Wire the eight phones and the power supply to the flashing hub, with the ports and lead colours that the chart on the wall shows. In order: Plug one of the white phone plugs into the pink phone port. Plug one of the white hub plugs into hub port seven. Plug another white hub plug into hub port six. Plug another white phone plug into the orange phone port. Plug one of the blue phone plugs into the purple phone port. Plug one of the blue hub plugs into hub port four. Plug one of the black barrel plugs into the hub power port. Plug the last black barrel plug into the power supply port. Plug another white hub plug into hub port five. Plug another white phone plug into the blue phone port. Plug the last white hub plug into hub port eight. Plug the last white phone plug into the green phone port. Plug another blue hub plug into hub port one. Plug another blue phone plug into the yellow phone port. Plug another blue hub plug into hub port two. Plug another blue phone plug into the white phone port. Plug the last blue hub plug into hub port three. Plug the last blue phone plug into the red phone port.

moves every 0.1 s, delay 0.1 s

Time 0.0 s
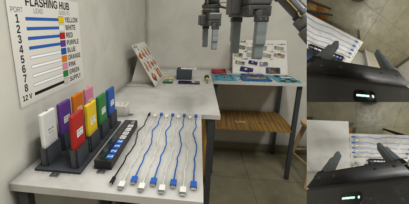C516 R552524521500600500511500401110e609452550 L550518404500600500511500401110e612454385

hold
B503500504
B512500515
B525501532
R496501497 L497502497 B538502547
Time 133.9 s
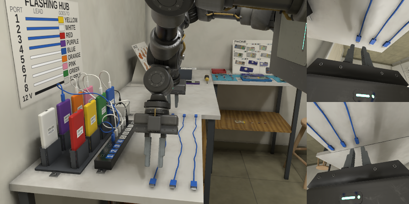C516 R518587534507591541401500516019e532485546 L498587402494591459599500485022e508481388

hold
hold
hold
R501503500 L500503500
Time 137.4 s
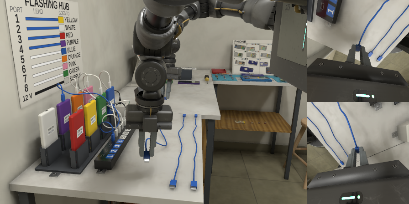C516 R508574520492599489408497540011e552480568 L493582409493599512599506513015e507479350

R481473481483512508500 L489490503518488503500
R479474480484512508500 L489490503518487503500
R478475478485513509500 L489490503518487504500
R475477476487514510500 L489490504517487504500
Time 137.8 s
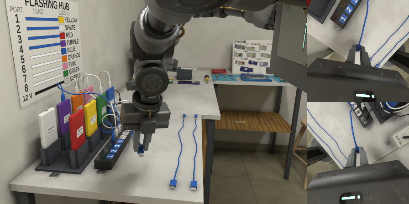C516 R500563513479593471416498554011e558480573 L489578410485593533595504530015e511483334

R474478473489515510500 L488492504516487505500
R472480470491515511500 L488493505515486506500
R471481468492516511500 L487496506513485507500
R470482467492517512500e482499486 L487498507511484508500
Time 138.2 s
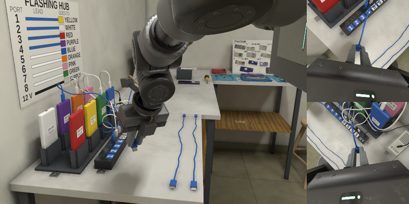C516 R490555503461584463428497569011e558481573 L484575412472583548588502547015e515490323

R470481468492517512500 L486500508509483509500
R471481469493517512500 L487501508509482510500e499520501
R471480469493517512500 L487501508509482510500
R472481469493517512500 L487501508508482510500
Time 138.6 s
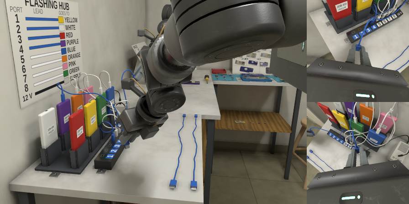C516 R479547490440573466446495584011e550481566 L479575414452572550575504566015e516497321

R471482469492517511500 L487501508508482510500
R474483472493515510500 L487500508508482511500
R478485477495513509500 L487500507509482511500
R484488484496510507500 L487501507508483510500e499532515
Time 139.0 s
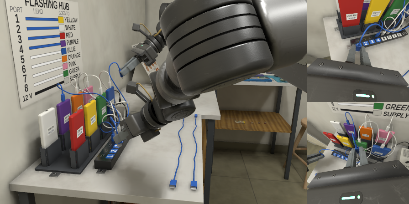C516 R468541479425560474466498594011e539481555 L474575417433560543557504582015e515507325

R490492489497507505500 L487502507508483509500e495526523
R495496495 L485504508506482509500e492521532
L484507509505483507500
L482510510503484505500
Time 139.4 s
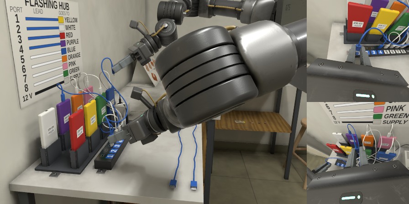C516 R464537473418554480476500597011e534480548 L469576420417547531536501593015e514518332

L483511510502487503500
L487509508501490501500
R500500499 L491506505500494500500
L496503502500497500500
